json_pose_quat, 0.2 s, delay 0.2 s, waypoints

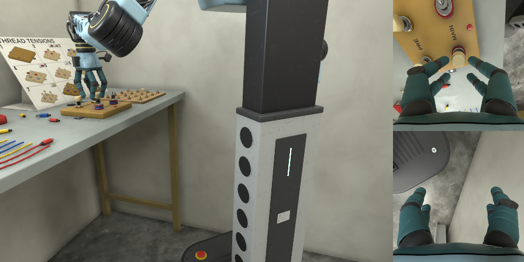R 134 -260 528, 22 -1 -98, 88 -42 20, 112, tips 19 -66 131, 19 66 131, -19 66 131, -19 -66 131. L 298 444 919, 1 -1 -100, -87 -49 0, 33, tips 18 24 131, 19 -24 131, -19 -24 131, -19 25 131. Base. Camera -653 503 1076, 86 -40 -31, -42 -91 -1
{"right": {"position": [0.134, -0.260, 0.528], "rotation": [0.065, 0.838, 0.534, 0.089], "gripper": 0.112, "thumb": [0.019, -0.066, 0.131], "index": [0.019, 0.066, 0.131], "middle": [-0.019, 0.066, 0.131], "ring": [-0.019, -0.066, 0.131]}, "left": {"position": [0.298, 0.444, 0.919], "rotation": [0.001, 0.863, -0.505, 0.004], "gripper": 0.033, "thumb": [0.018, 0.024, 0.131], "index": [0.019, -0.024, 0.131], "middle": [-0.019, -0.024, 0.131], "ring": [-0.019, 0.025, 0.131]}, "base": [0.000, 0.000, 0.000]}

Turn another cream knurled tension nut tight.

{"right": {"rotation": [0.059, 0.839, 0.533, 0.093]}, "left": {"position": [0.288, 0.429, 0.919], "rotation": [-0.002, 1.000, -0.006, 0.002], "gripper": 0.034, "thumb": [0.019, 0.024, 0.131]}, "base": [0.000, 0.000, 0.001]}
